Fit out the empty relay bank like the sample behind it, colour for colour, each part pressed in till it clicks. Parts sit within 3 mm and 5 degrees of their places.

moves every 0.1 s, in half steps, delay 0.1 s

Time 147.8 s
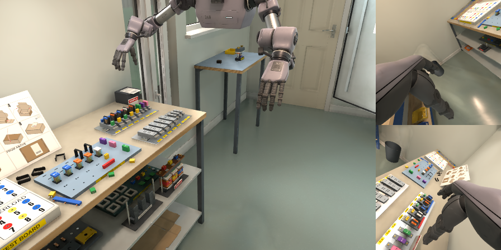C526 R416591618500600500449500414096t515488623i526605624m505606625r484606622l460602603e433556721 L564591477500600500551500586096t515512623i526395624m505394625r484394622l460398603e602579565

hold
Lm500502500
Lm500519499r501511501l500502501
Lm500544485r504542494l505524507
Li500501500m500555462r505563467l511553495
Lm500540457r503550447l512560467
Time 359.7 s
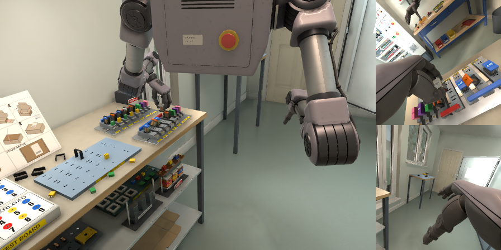C526 R594612504475581553540459582096t515488623i526605624m505606625r484606622l460602603e573578381 L460635579500600500412500547022t516470624i522433625m505434625r488457556l472459551e441583515

hold
hold
L497522505499504498500
L494544508499506498500
L497552505499504498500
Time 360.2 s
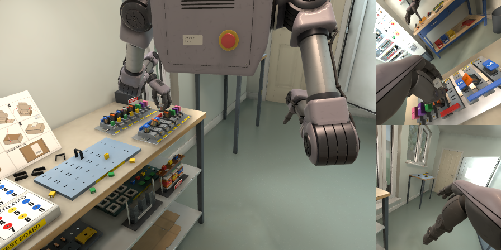C526 R594612504475581553540459582096t515488623i526605624m505606625r484606622l460602603e573578381 L460638580500600499412501548022t516470624i522433625m505434625r488457556l472459551e443583517

L498544501
L499530498
L500514500
hold
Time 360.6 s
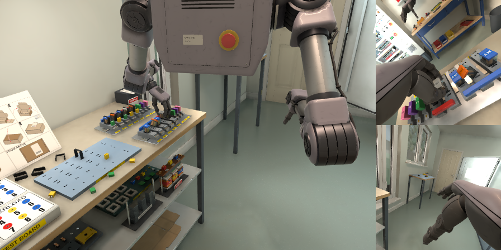C526 R594612504475581553540458582096t515488623i526605624m505606625r484606622l460602603e573578381 L460646580501600499413502549022t516470624i522433625m505434625r488457556l472459551e445582518

hold
hold
L500504500500502500500
L500508500
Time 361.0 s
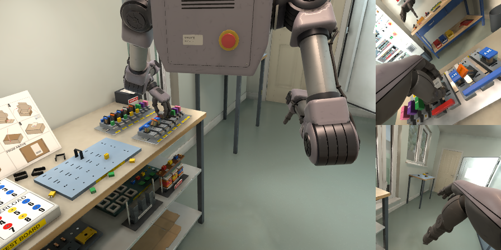C526 R594612504475581553540459582096t515488623i526605624m505606625r484606622l460602603e573578381 L460647580501600499413501549022t516470624i522433625m505434625r488457556l472459551e446582519

L501506502499502498500
L500504500
L500504500
L499506498
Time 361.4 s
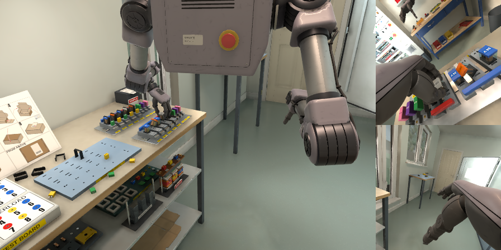C526 R594612504475581553540458582096t515488623i526605624m505606625r484606622l460602603e573578381 L460647581502600498414502550022t516470624i522433625m505434625r488457556l472459551e447582520

L499508498
L500512497
L502516496
L502518496t504465484
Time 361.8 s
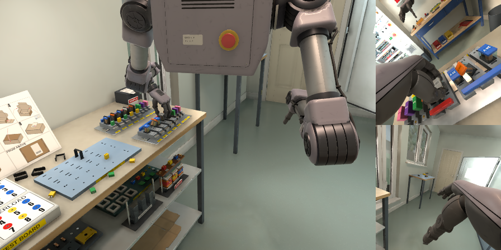C526 R594612504475581553540458582096t515488623i526605624m505606625r484606622l460602603e573578381 L460649581502600499414502550022t516470624i522433625m505434625r488457556l472459551e447581520

L502524493
L502528493t504464483i499518494m500517493
hold
hold
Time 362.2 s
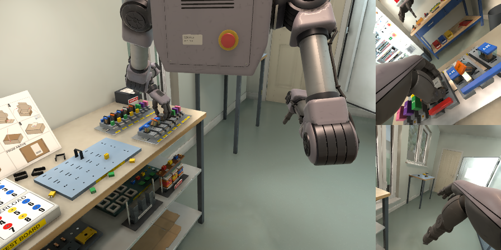C526 R594612504475581553540458582096t515488623i526605624m505606625r484606622l460602603e573578381 L460650580502600498414502550021t516470624i522433625m505434624r488457556l472459551e447581520

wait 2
L502510496t501481494i499509498m500509497
L502504499t499500500i500501500m500501500
L502500499t500501500i500499500m500499500
L500498500
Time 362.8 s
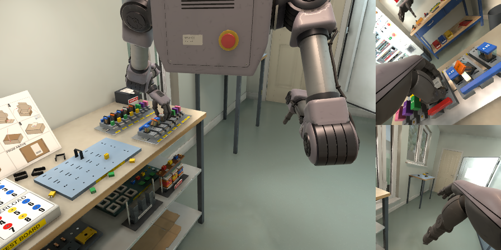C526 R594612504475581553540458582096t515488623i526605624m505606625r484606622l460602603e573578381 L460650580502600498414502550024t516472624i522432625m505433625r488457556l472459551e447581520

Lt500499500i500499500m500499500
L500498500t500500499i500499500m500499500
Lt500504500i500495500m500495500
L500498500t500508500i501494500m500495500r500502505l500501504
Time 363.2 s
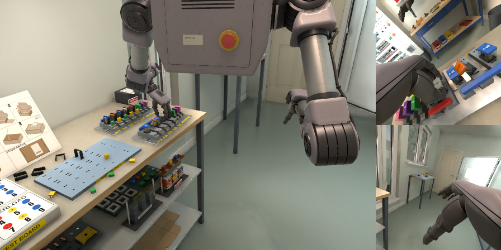C526 R594612504475581553540459582096t515488623i526605624m505606625r484606622l460602603e573578381 L460650580501600498414502550027t516473624i523430625m505431625r488457556l472459551e447581520

Li500496500r500501505
L500496500t499503500m500500501r500501505l500501504
L500486500i500501500r500501505l500501504
L498472501i500502500r500501505l500501504
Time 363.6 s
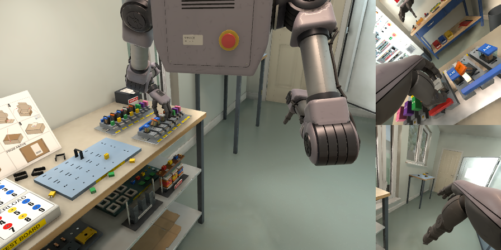C526 R594612504475581553540459582096t515488623i526605624m505606625r484606622l460602603e573578381 L460648580501600498414502550038t515479624i523426625m505427626r489459563l473461556e447582520

L498464501l500501503
L500466500l500501502
L502480499
hold
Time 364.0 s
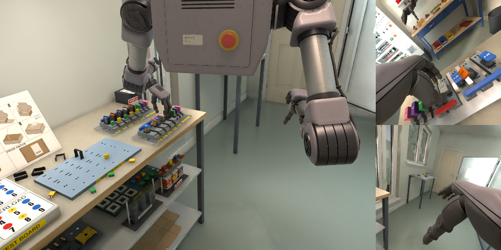C526 R594612504475581553540459582096t515488623i526605624m505606625r484606622l460602603e573578381 L460642581501600499414502550037t515479624i523427625m505428626r489460566l473462559e444582518

hold
L500500500
hold
Lt500504501i500495501m500504498
Lt500513502i501485502m500518486
Lt500524501i502475501m500527468
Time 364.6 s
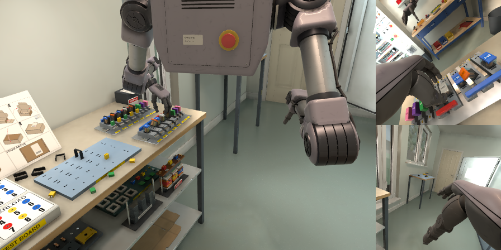C526 R594612504475581553540459582096t515488623i526605624m505606625r484606622l460602603e573578381 L460642580501600498414502550041t515484625i523421626m505435621r489460566l473462559e444582518

Lt500527498i502475498m500522458
Lt501520497i502484497m500510466
Lm500503485
Lt500504499m500501494
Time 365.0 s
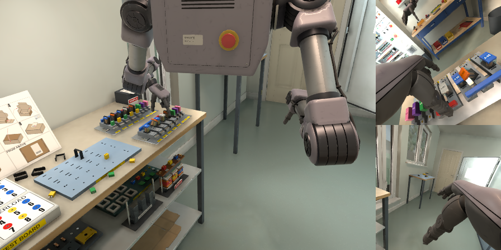C526 R594612504475581553540459582096t515488623i526605624m505606625r484606622l460602603e573578381 L460642580501600498414502550068t515510623i526397625m505457578r489460566l473462559e444582518

Li500499500m500499497
Lm500499497
hold
hold
L499498498498498501500t500497501i500502501
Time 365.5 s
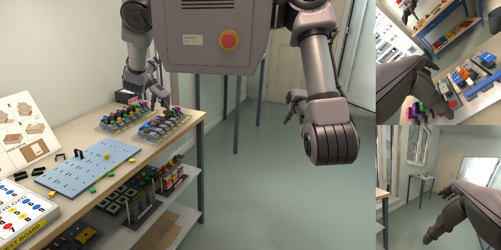C526 R594612504475581553540459582096t515488623i526605624m505606625r484606622l460602603e573578381 L460642580501600498414502550072t515512623i526395624m505457574r489460566l473462559e444582518

L487488487494492508500t500491501i499508501
L472478476489482517500t500488501i499511501
L454478460482470528500t500488500i499512500
L442482449477462535500t500490500i499510500
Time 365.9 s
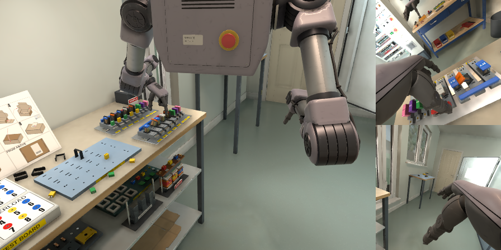C526 R594612504475581553540459582096t515488623i526605624m505606625r484606622l460602603e573578381 L454638576491599490408495539054t515500624i525407626m505457574r489460566l473462559e440584514

L438486442475458539500t500490500i499510500
L438490442475456539500i499510500
L440492441477456541500t500494500i500505500
L440494441479456544500t500495500i500505500
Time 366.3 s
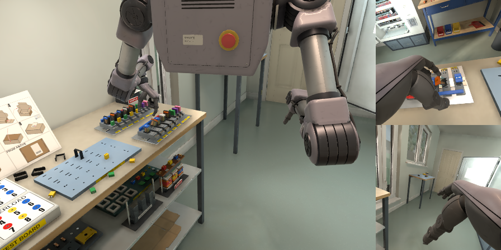C526 R594612504475581553540459582096t515488623i526605624m505606625r484606622l460602603e573578381 L440635563470590468405473512038t515490624i524418626m505457574r489460566l473462559e430585505

L443496441482454544500
L446498441485454541500t500501500i500501500
L444498443486454543500t500491500i499510499m500500499r500500499l500500499
L447500443489454543500t500501500i500501500m500499500r500501500l500500501
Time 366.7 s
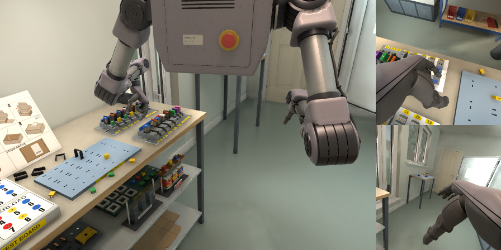C526 R594612504475581553540459582096t515488623i526605624m505606625r484606622l460602603e573578381 L428634550459574446418445487032t515487624i523423626m505457574r489460566l473462559e421584495

L448502444492454543500t500501500i500499500m500500501
L448502444493456545500t500502500m500500501r500500501l500500501
L451500447496456545500i500498500
L454500448499456545500
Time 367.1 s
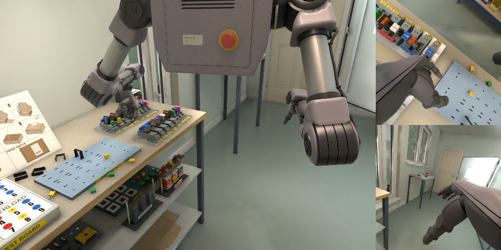C526 R594612504475581553540459582096t515488623i526605624m505606625r484606622l460602603e573578381 L418634537458557430447422468032t515486624i523422626m505456575r489460566l473462560e413581486

L451500447502456546500
L452502449504456546500
L452502452509456545500
L454502455512458545500
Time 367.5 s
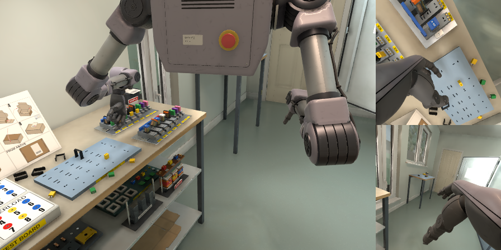C526 R594612504475581553540459582096t515488623i526605624m505606625r484606622l460602603e573578381 L408633526465547419487412454032t515486624i523422626m505456575r489460567l473462560e404576477

L454502455513458547500
L456502456516460547500
L455502459520462546500
L455502459523462546500
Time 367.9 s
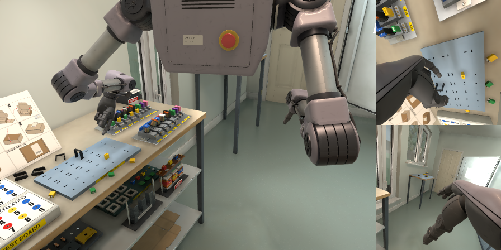C526 R594612504475581553540459582096t515488623i526605624m505606625r484606622l460602603e573578381 L398634517474547416531421447032t515486624i523422626m505456575r489460567l473462560e397568469

L458502462524464545500
L459502467529464544500
L459504469533466543500
L457504471536468543500
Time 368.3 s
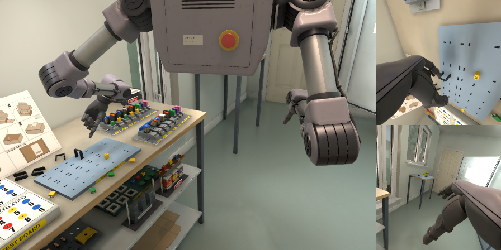C526 R594612504475581553540459582096t515488623i526605624m505606625r484606622l460602603e573578381 L390635510480557420566448446032t515486624i523422626m505456575r489460567l473462560e392562463

L461506472538472542500
L464510476541474539500
L466514479545474538500
L469518482548476535500
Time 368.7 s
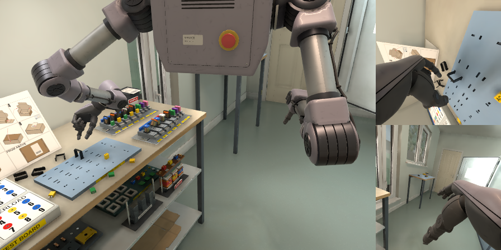C526 R594612504475581553540459582096t515488623i526605624m505606625r484606622l460602603e573578381 L382637506476572435587486452032t515486624i523422626m505456575r489460567l473462560e393561455

L476524486542482528500
L484530490532488520500
L492524496519494510500
L499512498507498505500
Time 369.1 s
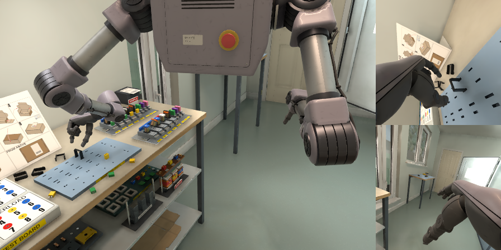C526 R594612504475581553540459582096t515488623i526605624m505606625r484606622l460602603e573578381 L378643504470582451591510460032t515486624i523422626m505456575r489460567l473462560e399566447

L498502501501500502500
hold
hold
L500500500
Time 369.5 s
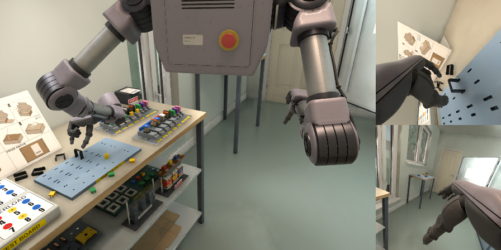C526 R594612504475581553540459582096t515488623i526605624m505606625r484606622l460602603e573578381 L378643504469582451591511460032t515486624i523422626m505456575r489460567l473462560e399567447

L500504500
L494518502500498500500
L490532506
L492538506
L497534503
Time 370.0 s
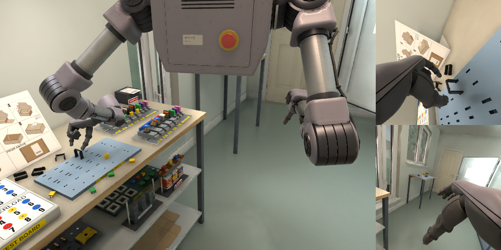C526 R594612504475581553540459582096t515488623i526605624m505606625r484606622l460602603e573578381 L376648505470582451592511461032t515486624i523422626m505456575r489460567l473462560e404572447

L500522500
L500510500
hold
hold
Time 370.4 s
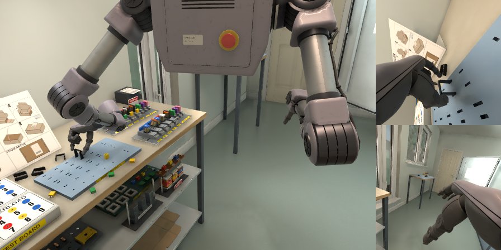C526 R594612504475581553540458582096t515488623i526605624m505606625r484606622l460602603e573578381 L376652505470582451592511461032t515486624i523422626m505456575r489460567l473462560e406574447

hold
hold
hold
L497500500
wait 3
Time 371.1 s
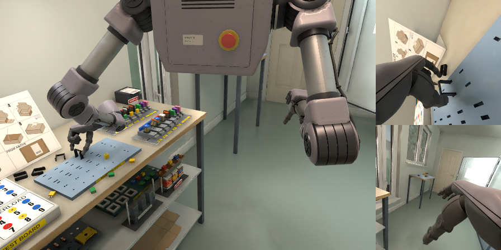C526 R594612504475581553540459582096t515488623i526605624m505606625r484606622l460602603e573578381 L376652505470582451592511461032t515486624i523422626m505456575r489460567l473462560e406574447

Lm500505501
Lm500501505
Lm500501506
Lm500500506
Lm500501505
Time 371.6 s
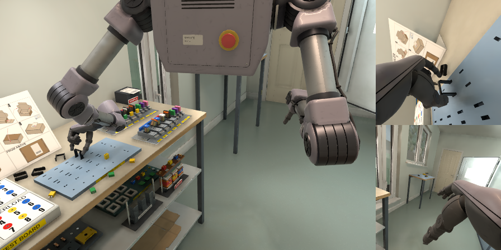C526 R594612504475581553540459582096t515488623i526605624m505606625r484606622l460602603e573578381 L376652505470582451592511461031t515486624i523422626m505458579r489460567l473462560e406574447

Lm500501505
Lm500501505
Lm500501505
Lm500501505
Lm500501505
Lm500501505
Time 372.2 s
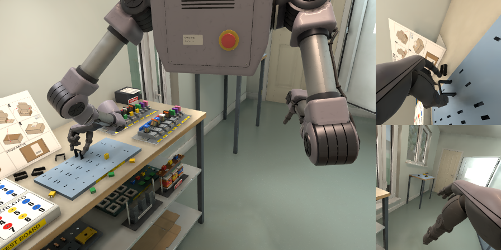C526 R594612504475581553540459582096t515488623i526605624m505606625r484606622l460602603e573578381 L376652505470582451592511461029t515486624i523422626m505461593r489460567l473462560e406574447

Lm500500505
Lt501493500i500507500m500500505
Li499507501m500500505
Li499507501m500500505
Li499508500m500499505
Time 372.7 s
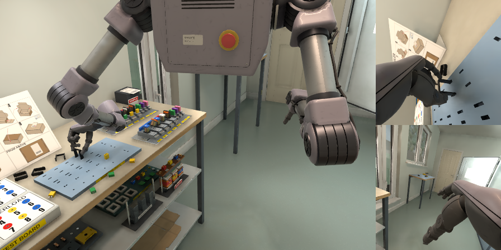C526 R594612504475581553540459582096t515488623i526605624m505606625r484606622l460602603e573578381 L376652505470582451592511461020t516480624i523428626m505461600r489460567l473462560e406574447

Lt500498500i499510499m500499505
Lt500497500i499511499m500499505
Lt500495500i499510499m500499505
Lt501493499i499511498m500499505
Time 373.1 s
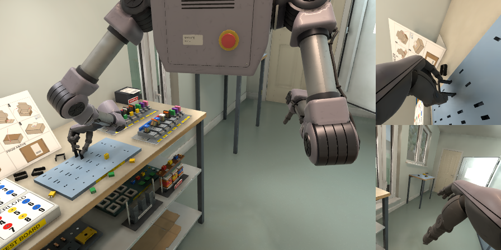C526 R594612504475581553540459582096t515488623i526605624m505606625r484606622l460602603e573578381 L376652505470582451592511461020t516482625i522435627m505460607r489460567l473462560e406574447

Lt501490498i499512497m500498505
Lt502487497m500498505
Lt502485497m500498504
Lt502483497
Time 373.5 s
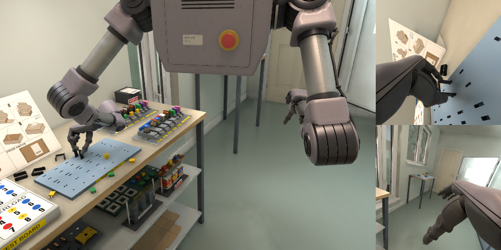C526 R594612504475581553540459582096t515488623i526605624m505606625r484606622l460602603e573578381 L376651505470582451592511461020t516481624i522435627m505458613r489460567l473462560e406574447

Lt500497500m500499502
L502498499t500496500m500498503
L502486499t500494500m500498504
L504468502497500497500m500497503
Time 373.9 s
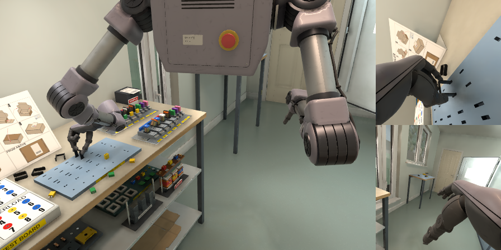C526 R594612504475581553540459582096t515488623i526605624m505606625r484606622l460602603e573578381 L376650505470582451592511461022t516484625i522437627m505456615r489460567l473462560e405573447

L513446515488506489500t501489500m500499500
L522432529479514478500t501487500m500501498
L536436543470524468500
L545448548464530460500
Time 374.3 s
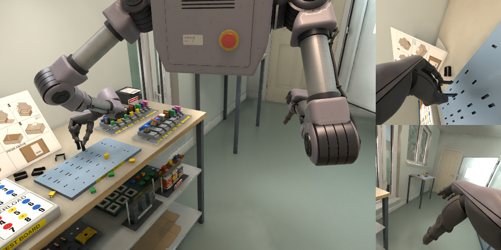C526 R594612504475581553540459582096t515488623i526605624m505606625r484606622l460602603e573578381 L379640508474580445589498455022t515483626i522437627m505456615r489460567l473462560e396564451

L552462550462534458500
L552470550467538457500
L552478550470540455500
L550480550474540457500
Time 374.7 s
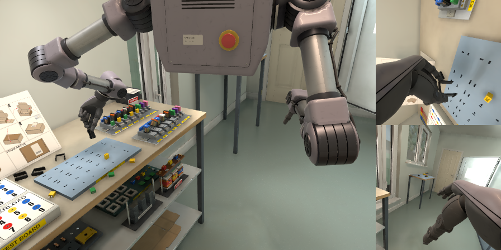C526 R594612504475581553540458582096t515488623i526605624m505606625r484606622l460602603e573578381 L391631519481570431565456438021t514483626i522437627m505457615r489460567l473462560e385549470

L552482550478542458500
L554484549482546457500
L554488549485548458500
L550488547488548458500
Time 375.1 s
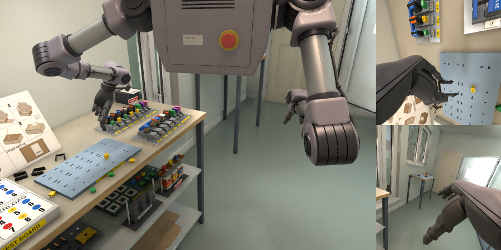C526 R594612504475581553540458582096t515488623i526605624m505606625r484606622l460602603e573578381 L402628529478566428526433431021t514483626i522437627m505457615r489460567l473462560e386551476

L553490544492550460500
L550490544496550461500
L551492546501552460500
L550492544503552461500
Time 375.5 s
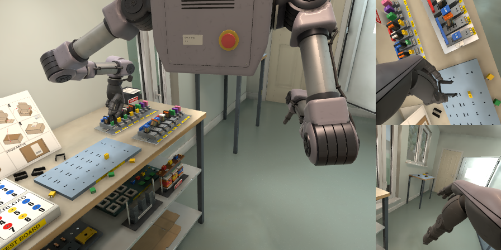C526 R594612504475581553540458582096t515488623i526605624m505606625r484606622l460602603e573578381 L413626539472570435480429433021t514483626i522437627m505457615r489460567l473462560e390557480

L549492543508552462500
L550494541510552463500
L549494540513552466500
L549494540516552466500
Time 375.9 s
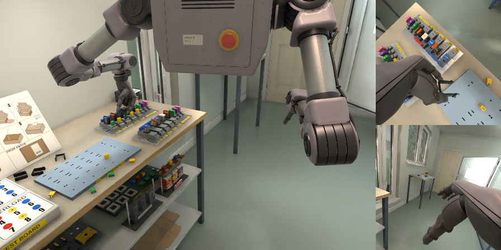C526 R594612504475581553540458582096t515488623i526605624m505606625r484606622l460602603e573578381 L422625547470580449443442442021t514483626i522437627m505457615r489460567l473462560e393561483

L547496541521550466500
L546498540524550467500
L545498538527550470500
L546498540530548470500
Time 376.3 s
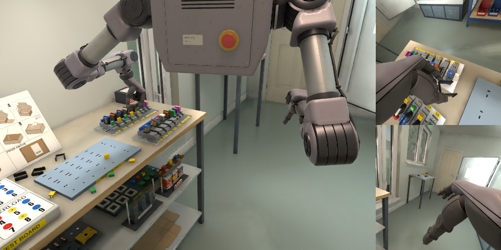C526 R594612504475581553540458582096t515488623i526605624m505606625r484606622l460602603e573578381 L433625558477594476411470466021t514483626i522437627m505457615r489460567l473462560e397565487

L546502540534546472500
L545504538537546472500
L545504538539544472500
L545506538541544474500
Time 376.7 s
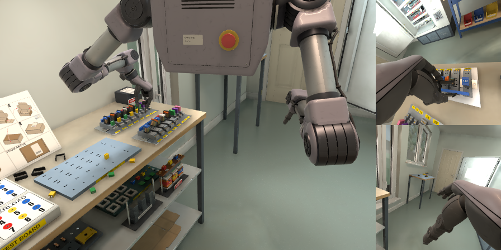C526 R594612504475581553540459582096t515488623i526605624m505606625r484606622l460602603e573578381 L443625566491600502401492489021t514483626i522437627m505457615r489460567l473462560e399568488

L544510536545542476500
L545514538548540476500
L543520539549536477500
L542526538547532479500
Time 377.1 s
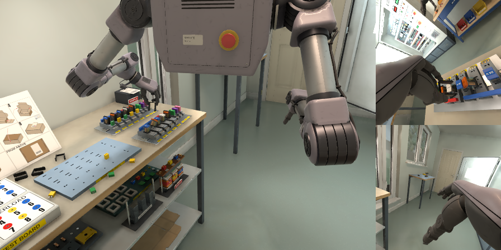C526 R594612504475581553540459582096t515488623i526605624m505606625r484606622l460602603e573578381 L454628576517592536403509522021t514483626i522437627m505457615r489460567l473462560e405574489

L530532527537524485500
L516532516522514492500
L506524508510506497500
L501512502
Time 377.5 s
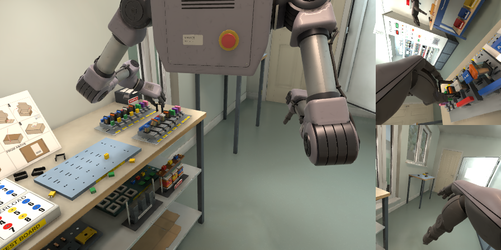C526 R594612504475581553540458582096t515488623i526605624m505606625r484606622l460602603e573578381 L459633581529582550407511536021t514483626i522437627m505457615r489460567l473462560e412579490

L500504500
hold
L500500500
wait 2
L503502497498498501500
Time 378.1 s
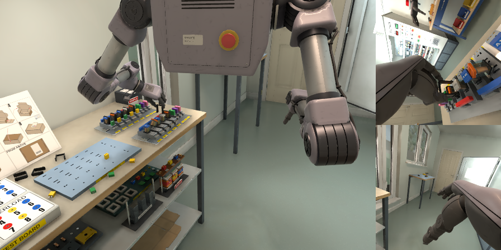C526 R594612504475581553540459582096t515488623i526605624m505606625r484606622l460602603e573578381 L459634581529582550407511536021t514483626i522437627m505457615r489460567l473462560e412579490

L506502498498496501500
L507502496500496503500
L506502495500496503500
L505502496498496501500
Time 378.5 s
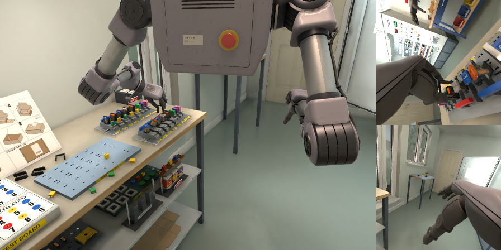C526 R594612504475581553540459582096t515488623i526605624m505606625r484606622l460602603e573578381 L460634580526583550406510533021t514483626i522437627m505457615r489460567l473462560e412580489

L504502499
L506500500500496500500
L504500499
L503502497
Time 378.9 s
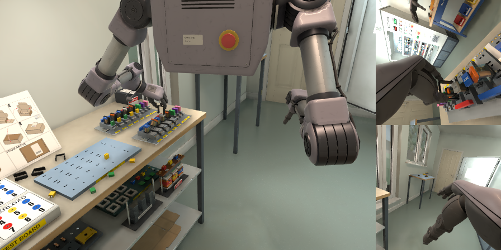C526 R594612504475581553540459582096t515488623i526605624m505606625r484606622l460602603e573578381 L461635580525583550405510530021t514483626i522437627m505457615r489460567l473462560e413581488

L502502499498498501500
hold
hold
L499504498
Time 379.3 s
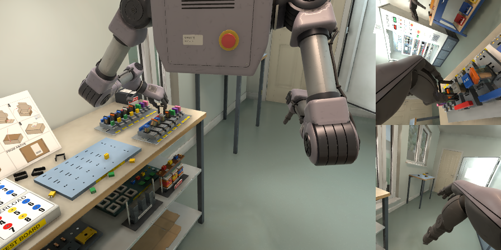C526 R594612504475581553540459582096t515488623i526605624m505606625r484606622l460602603e573578381 L461635579524583550405509530021t514483626i522437627m505457615r489460567l473462560e413581487

L500508500
L502516499
L502522499
L500528500
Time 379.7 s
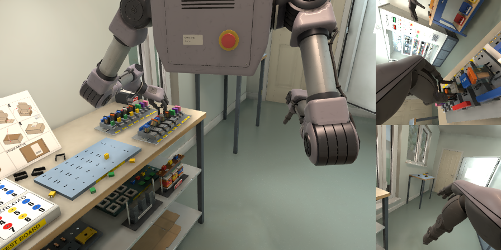C526 R594612504475581553540459582096t515488623i526605624m505606625r484606622l460602603e573578381 L461638579524583550405509530021t514483626i522437627m505457615r489460567l473462560e415583487

L500528500
L500524500
L500520500
L500514500
